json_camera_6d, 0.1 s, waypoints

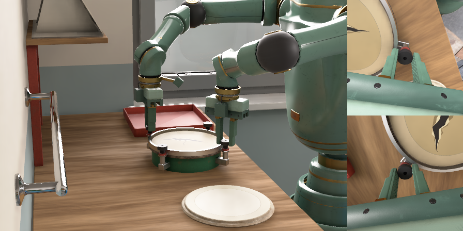R -70 30 1707, -1 96 27, 30 26 -92, 27. L 144 69 1579, -1 96 27, 85 15 -50, 27. Base. Camera 583, 0 -96 -28
{"right": {"position": [-0.070, 0.030, 1.707], "rotation": [0.955, -0.072, 0.288, 0.297, 0.263, -0.918], "gripper": 0.027}, "left": {"position": [0.144, 0.069, 1.579], "rotation": [0.522, -0.224, 0.823, 0.853, 0.147, -0.501], "gripper": 0.027}, "base": [0.000, 0.000, 0.000]}

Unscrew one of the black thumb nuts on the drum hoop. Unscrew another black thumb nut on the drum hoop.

{"right": {"position": [-0.070, 0.030, 1.707], "rotation": [0.837, 0.158, -0.523, -0.547, 0.232, -0.804], "gripper": 0.037}, "left": {"position": [0.144, 0.067, 1.579], "rotation": [0.990, -0.029, 0.141, 0.144, 0.273, -0.951], "gripper": 0.037}, "base": [0.000, 0.000, 0.000]}
